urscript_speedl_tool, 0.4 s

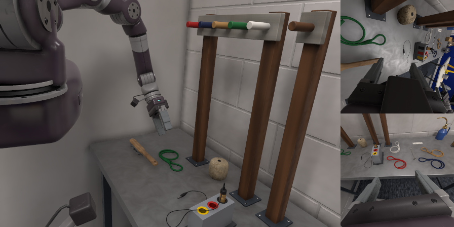R -36 338 261, 72 54 45, 58 -10 -81, 94. L -2 370 882, 39 79 -47, 31 -59 -74, 74. Base. Camera 546, 2 32 95, 100 -5 0

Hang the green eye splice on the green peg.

speedl(in_tool([0.000, 0.000, 0.000, 0.00, 0.00, 0.00]), a=5) # right
rq_move(0) # right
speedl(in_tool([0.028, -0.063, 0.003, 0.13, -0.05, 0.72]), a=5) # left
rq_move(65) # left
set_base([0.000, 0.000, 0.000])
